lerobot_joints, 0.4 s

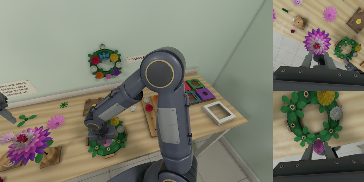R joints -32 34 5 118 -28 44 80, 331 -17 106, 0 0 -100, -35 -94 0, 34. L joints -20 14 -17 80 -16 88 15, 447 268 343, 0 0 -100, 20 -98 0, 36. Torso joints 507. Base. Camera 44 -37 722, 62 -33 -71, -47 -88 0
{"right_j1.pos": -31.7, "right_j2.pos": 33.9, "right_j3.pos": 5.2, "right_j4.pos": 118.2, "right_j5.pos": -27.7, "right_j6.pos": 43.7, "right_j7.pos": 79.8, "right_grip.pos": 31, "left_j1.pos": -20.1, "left_j2.pos": 13.6, "left_j3.pos": -17.3, "left_j4.pos": 79.9, "left_j5.pos": -15.9, "left_j6.pos": 88.5, "left_j7.pos": 15.2, "left_grip.pos": 33, "t1.pos": 506.9, "forward.pos": 0.0, "left.pos": 0.0, "turn_left.pos": 0.0}

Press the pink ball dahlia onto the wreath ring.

{"right_j1.pos": -32.6, "right_j2.pos": 36.8, "right_j3.pos": 3.9, "right_j4.pos": 119.5, "right_j5.pos": -29.2, "right_j6.pos": 39.8, "right_j7.pos": 81.9, "right_grip.pos": 28, "left_j1.pos": -20.1, "left_j2.pos": 13.6, "left_j3.pos": -17.3, "left_j4.pos": 79.9, "left_j5.pos": -15.9, "left_j6.pos": 88.5, "left_j7.pos": 15.2, "left_grip.pos": 33, "t1.pos": 506.9, "forward.pos": 0.0, "left.pos": 0.0, "turn_left.pos": 0.0}
